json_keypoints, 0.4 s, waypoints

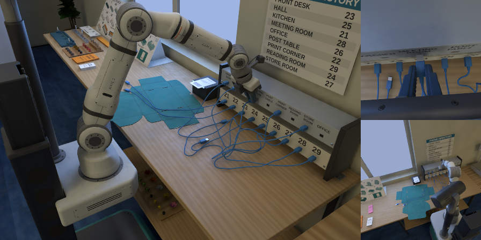R 655 -149 168, 48 0 -88, 0 -100 0, 14. Base. Camera -147 -878 745, 45 71 -55, 84 -54 0
{"arm": {"points": [598.1, -149.8, 273.1, 655.4, -132.6, 167.8, 655.5, -166.3, 167.7]}, "base": [0.0, 0.0, 0.000]}

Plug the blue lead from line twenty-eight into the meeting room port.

{"arm": {"points": [613.1, -149.6, 269.4, 672.8, -139.6, 165.3, 672.9, -159.6, 165.3]}, "base": [0.3, 0.0, 0.000]}
